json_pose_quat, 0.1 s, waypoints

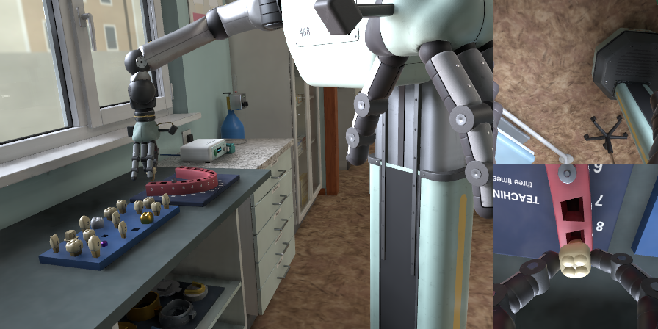R 353 -590 100, 1 0 -100, 54 84 0, 22, tips 0 -21 144, 23 79 145, 0 19 146, -23 83 143. L 353 433 312, 0 0 -100, 0 -100 0, 126, tips 0 76 145, 23 -74 147, 0 -74 147, -23 -74 147. Base. Camera 613 668 403, -41 -88 -24, -90 43 -7
{"right": {"position": [0.353, -0.590, 0.100], "rotation": [0.004, 0.279, 0.960, -0.001], "gripper": 0.022, "thumb": [0.000, -0.021, 0.144], "index": [0.023, 0.079, 0.145], "middle": [0.000, 0.019, 0.146], "ring": [-0.023, 0.083, 0.143]}, "left": {"position": [0.353, 0.433, 0.312], "rotation": [0.000, 1.000, 0.000, -0.001], "gripper": 0.126, "thumb": [0.000, 0.076, 0.145], "index": [0.023, -0.074, 0.147], "middle": [0.000, -0.074, 0.147], "ring": [-0.023, -0.074, 0.147]}, "base": [0.000, 0.000, 0.000]}

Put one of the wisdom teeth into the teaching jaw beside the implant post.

{"right": {"position": [0.353, -0.589, 0.073], "rotation": [0.002, 0.282, 0.959, 0.004], "gripper": 0.008, "thumb": [0.000, -0.013, 0.142], "index": [0.023, 0.078, 0.145], "middle": [0.000, 0.007, 0.142], "ring": [-0.023, 0.089, 0.141]}, "left": {"position": [0.354, 0.434, 0.312]}, "base": [0.000, 0.000, 0.001]}
